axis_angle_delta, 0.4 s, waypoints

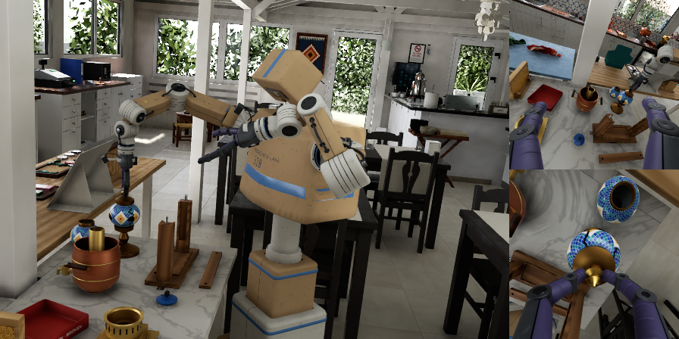R 429 -452 244, 0 0 -100, -18 -98 0, 19, tips 0 -18 146, 0 17 146. L 378 121 530, 58 -71 -40, -61 -71 35, 126, tips 0 75 146, 0 -74 147. Base. Camera 1002 1352 792, -52 -83 -22, -85 51 8

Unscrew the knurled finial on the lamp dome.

right position: 0.0 0.0 0.2; rotation: 0.00 0.00 1.00 22.9; gripper: 0.4; thumb: 0.0 2.1 -0.9; index: 0.0 -2.9 -1.5
left position: 0.0 0.0 0.0; rotation: -0.26 -0.94 0.23 0.1
base: 0.0 0.0 0.0
